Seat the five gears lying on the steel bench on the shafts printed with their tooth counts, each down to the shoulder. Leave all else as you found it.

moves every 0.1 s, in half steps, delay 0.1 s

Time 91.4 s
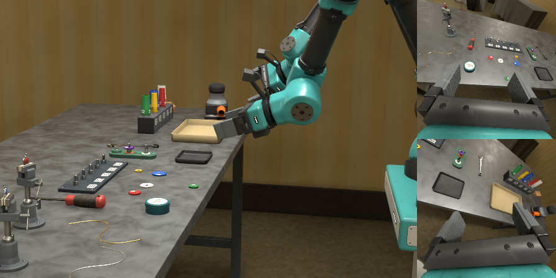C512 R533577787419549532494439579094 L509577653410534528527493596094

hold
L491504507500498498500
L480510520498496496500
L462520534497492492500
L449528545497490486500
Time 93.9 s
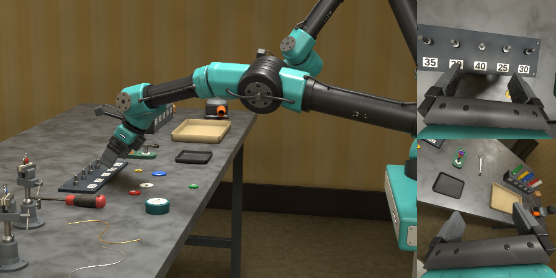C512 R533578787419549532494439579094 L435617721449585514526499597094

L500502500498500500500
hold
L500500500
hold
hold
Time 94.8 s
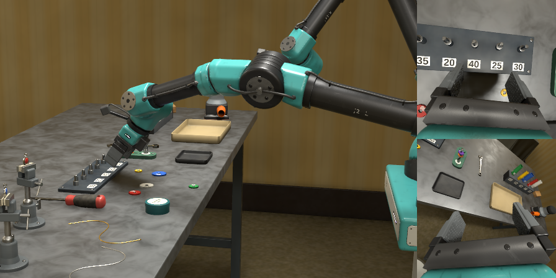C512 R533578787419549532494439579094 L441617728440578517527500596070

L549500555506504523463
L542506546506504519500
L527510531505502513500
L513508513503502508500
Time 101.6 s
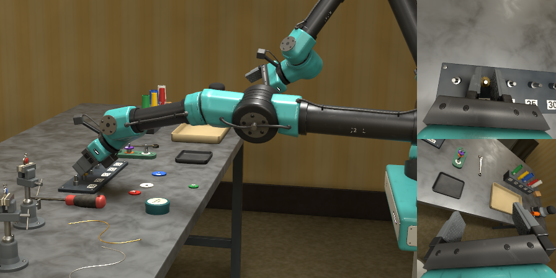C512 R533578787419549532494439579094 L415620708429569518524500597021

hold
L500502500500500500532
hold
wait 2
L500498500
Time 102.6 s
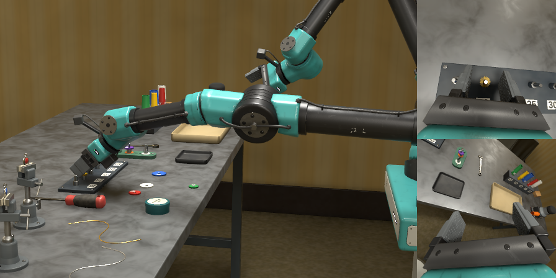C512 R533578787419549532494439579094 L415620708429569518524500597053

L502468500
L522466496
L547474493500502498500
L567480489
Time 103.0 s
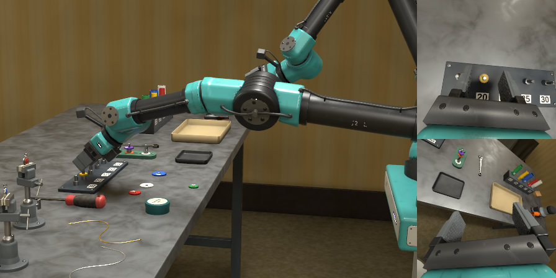C512 R533578787419549532494439579094 L421613706430569518525500597053

L586494486498502498500
L594498487498502496500
L594500487
L594504485498502496500
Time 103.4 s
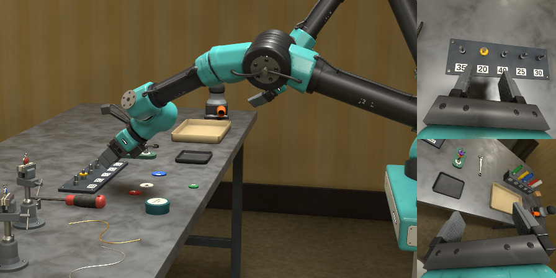C512 R533578787419549532494439579094 L439613704430569519526500597053

L594508485498502496500
L577516490
L555526491
L533526495498500498500
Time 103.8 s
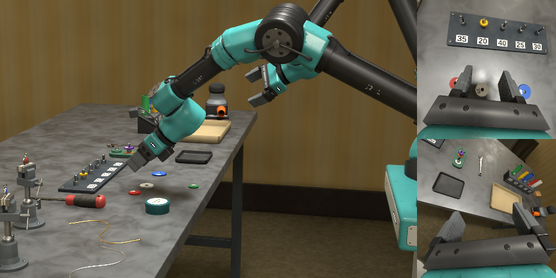C512 R533578787419549532494439579094 L456616701431570519527500596053

L514520499
L504514498500500498500
hold
hold
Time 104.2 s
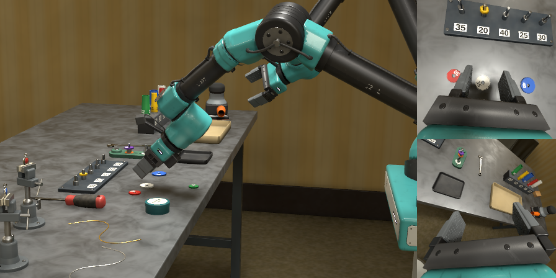C512 R533578787419549532494439579094 L457618701432571519527500596053

L500502500
L500502500
hold
hold
L500510500
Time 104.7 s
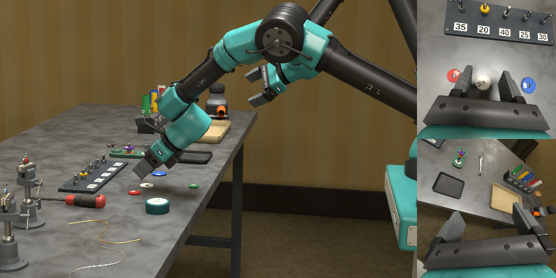C512 R533578787419549532494439579094 L457619701432571519527500596053

L502522498
L502528498
L500526498
L500522500
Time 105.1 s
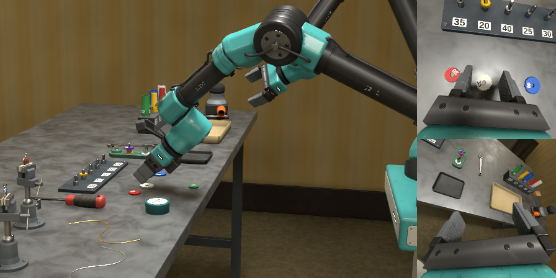C512 R533578787419549532494439579094 L458624701432571520527500596053

L500514500
L500506500
L500504500
hold
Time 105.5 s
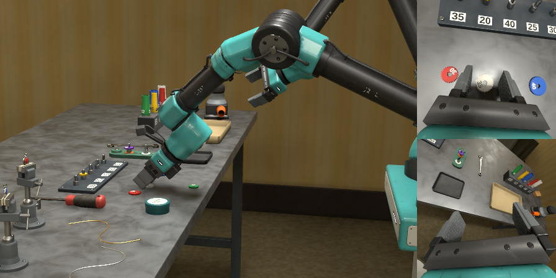C512 R533578787419549532494439579094 L458626701432571519527500596053

hold
L500502500500500500493
hold
L500500500
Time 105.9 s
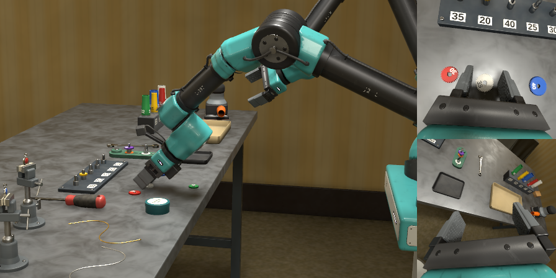C512 R533578787419549532494439579094 L458626701432571519527500596046

L500500498500500498493
hold
L500500500500500500493
hold
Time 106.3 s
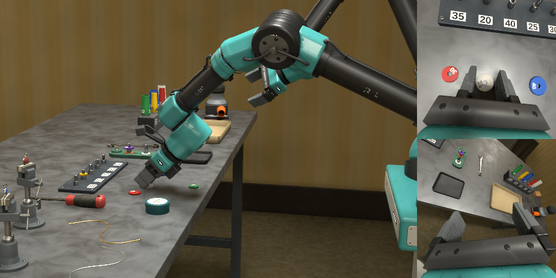C512 R533578787419549532494439579094 L458626701432571519527500596036

hold
L500492500
L498480500500500500493
L490460499500498500504
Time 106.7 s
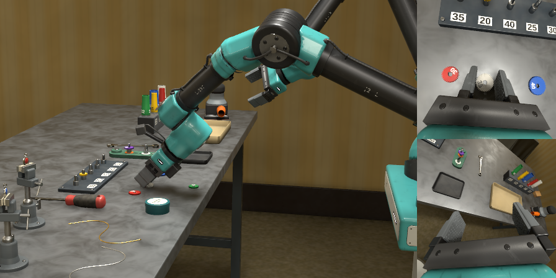C512 R533578787419549532494439579094 L458623701432571519527500596036

L478448498500494500500
L447448491500492500500
L415460486500490500500
L397480482500490500500
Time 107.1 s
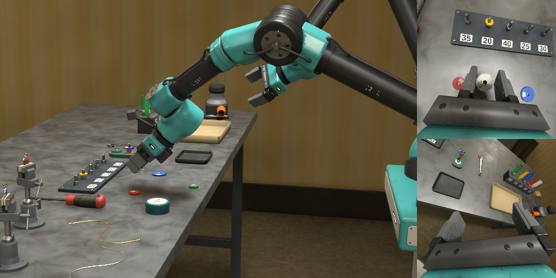C512 R533578787419549532494439579094 L444613699432572514520500598036

L393494483502490502500
L391502483502490502500
L395502484500492502500
L409504485500492502500
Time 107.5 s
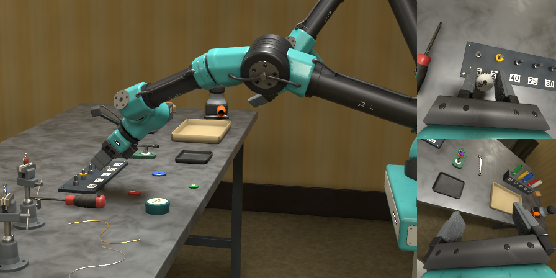C512 R533578787419549532494439579094 L424612695431572510515500599036

L425506487500492502500
L453508491
L472510495500498502500
L488504499
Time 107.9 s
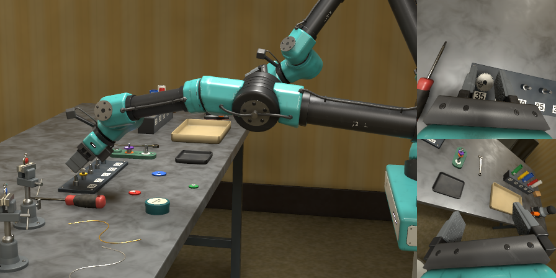C512 R533578787419549532494439579094 L412614693430571508511500599036

L496504500
hold
hold
hold
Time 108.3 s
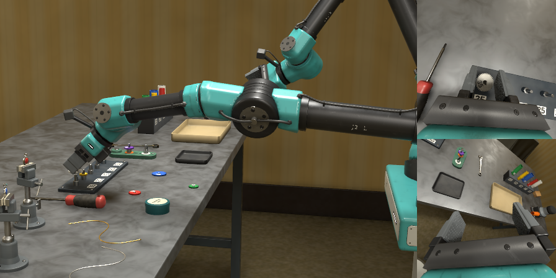C512 R533578787419549532494439579094 L412614693430571507511500599036

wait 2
L502504500
L502510500
L500510500
L500508500
L500506500
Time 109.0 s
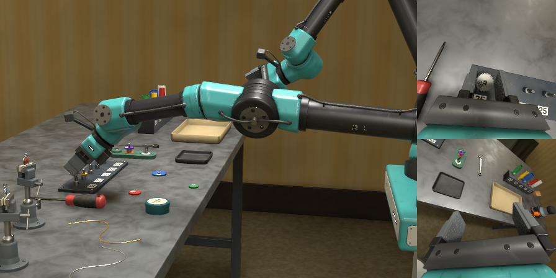C512 R533578787419549532494439579094 L412616693430571507511500599036

L500508500
L500510500
L502514500
hold
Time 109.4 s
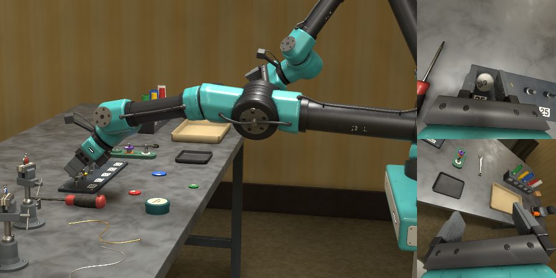C512 R533578787419549532494439579094 L412618693430571507511500599036

hold
hold
L502504500
L502510500
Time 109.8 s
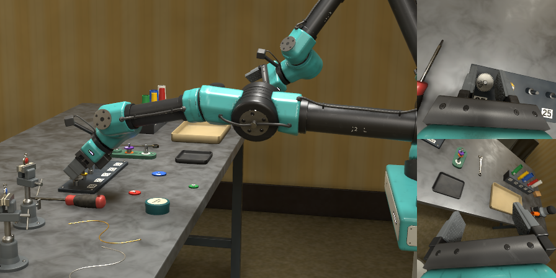C512 R533578787419549532494439579094 L412618693430571507511500599036

L502512500
L502508500
L502506500
hold
